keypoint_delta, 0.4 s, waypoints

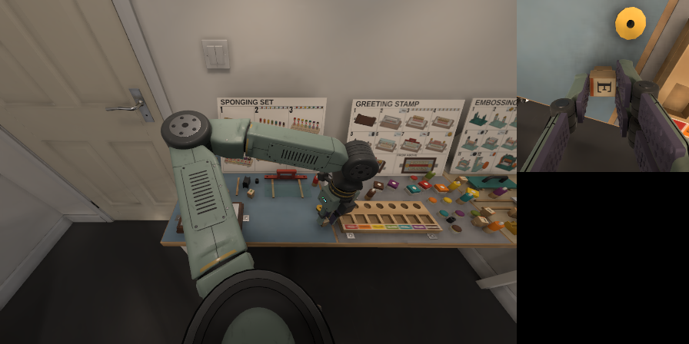R 215 498 279, 0 100 0, 94 0 34, 24. Base. Head 0 46. Camera 539, 0 72 70, 100 0 0

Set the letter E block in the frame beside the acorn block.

R500492500505499502495499498
